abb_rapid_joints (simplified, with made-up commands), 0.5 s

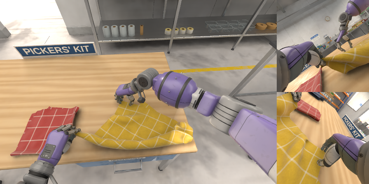R joints 64 20 -67 75 64 -49 -25, 497 28 824, 1 0 -100, 38 92 0, 39, tips 15 20 124, 21 73 126, 4 73 125, -13 74 121. L joints -26 28 2 119 -4 9 25, 338 223 878, 68 -19 -71, -68 19 -71, 0, tips 14 -45 125, 22 -52 126, 4 -47 125, -13 -47 122. Torso joints 496. Base. Head -5 52. Camera 124 -7 1382, 61 -5 -79, -9 -100 0
T_ROB_R: MoveAbsJ [63.6,20.0,-67.4,75.1,64.3,-49.0,-24.8], v10, fine, tool0;
T_ROB_R: g_MoveTo 38.7;
T_ROB_R: Set_thumb [15.4,19.6,124.4];
T_ROB_R: Set_index [21.0,73.5,125.5];
T_ROB_R: Set_middle [4.0,73.3,125.3];
T_ROB_R: Set_ring [-12.6,74.0,121.3];
T_ROB_L: MoveAbsJ [-25.9,27.5,2.1,118.9,-4.3,8.7,25.3], v10, fine, tool0;
T_ROB_L: g_MoveTo 0.0;
T_ROB_L: Set_thumb [13.9,-44.9,124.9];
T_ROB_L: Set_index [22.0,-51.7,126.1];
T_ROB_L: Set_middle [4.2,-47.0,125.2];
T_ROB_L: Set_ring [-13.0,-46.9,121.8];
Set_torso [495.6];
Set_base [0.0,0.0,0.0];
Set_head [-4.9,52.0];

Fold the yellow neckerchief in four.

T_ROB_R: MoveAbsJ [63.1,19.6,-67.4,73.8,64.4,-48.2,-25.8], v20, fine, tool0;
T_ROB_R: g_MoveTo 38.6;
T_ROB_R: Set_thumb [15.3,19.8,124.4];
T_ROB_R: Set_index [21.0,73.4,125.8];
T_ROB_L: MoveAbsJ [-25.9,27.5,2.1,118.9,-4.3,8.6,25.3], v10, fine, tool0;
T_ROB_L: g_MoveTo 0.5;
T_ROB_L: Set_thumb [20.3,-86.7,101.0];
T_ROB_L: Set_index [18.1,-24.2,111.5];
T_ROB_L: Set_middle [5.2,-34.7,117.9];
Set_base [0.0,0.1,0.0];
Set_head [-5.1,51.9];
